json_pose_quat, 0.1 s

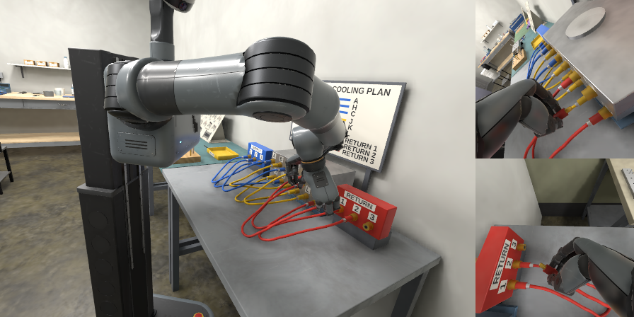R 562 4 965, 28 60 -75, 28 -80 -53, 9, tips 17 37 122, 25 63 124, 6 62 124, -14 43 57. L 493 166 947, 2 -12 -99, 60 -80 11, 9, tips 16 -32 124, 24 -58 125, 6 -56 125, -13 -42 56. Base. Camera 346 -657 1279, -10 95 -30, 99 13 8
{"right": {"position": [0.562, 0.004, 0.965], "rotation": [0.305, -0.930, -0.093, -0.183], "gripper": 0.009, "thumb": [0.017, 0.037, 0.122], "index": [0.025, 0.063, 0.124], "middle": [0.006, 0.062, 0.124], "ring": [-0.014, 0.043, 0.057]}, "left": {"position": [0.493, 0.166, 0.947], "rotation": [0.062, 0.947, 0.314, -0.009], "gripper": 0.009, "thumb": [0.016, -0.032, 0.124], "index": [0.024, -0.058, 0.125], "middle": [0.006, -0.056, 0.125], "ring": [-0.013, -0.042, 0.056]}, "base": [0.000, 0.000, 0.000]}

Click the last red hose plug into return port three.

{"right": {"gripper": 0.000, "thumb": [0.022, 0.065, 0.109], "index": [0.024, 0.047, 0.118], "middle": [0.006, 0.048, 0.116], "ring": [-0.013, 0.043, 0.057]}, "left": {"position": [0.506, 0.178, 0.949], "gripper": 0.000, "thumb": [0.021, -0.069, 0.107], "index": [0.022, -0.038, 0.117], "middle": [0.006, -0.039, 0.115]}}
